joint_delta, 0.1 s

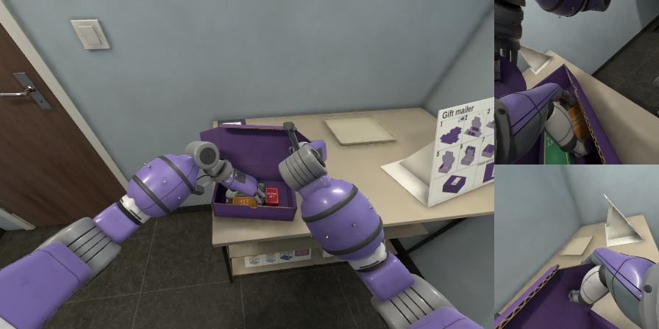R joints 49 15 -37 107 -21 -85 120, 598 -103 980, 72 34 -60, 39 -92 -4, 16, tips 15 32 124, 21 65 125, 4 62 125, -13 61 122. L joints 58 25 -44 85 71 -75 -54, 478 45 838, 1 0 -100, -3 100 0, 71, tips 16 -4 124, 22 -90 125, 4 -90 124, -12 -90 121. Torso joints 468. Base. Camera 148 7 1358, 70 6 -72, 9 -100 0

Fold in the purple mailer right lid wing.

R497521508506538537479499t501500500i500499500m500500500r500500500 L499499499497499500499485t501478499i500511500m500507499r500503500 B500500500
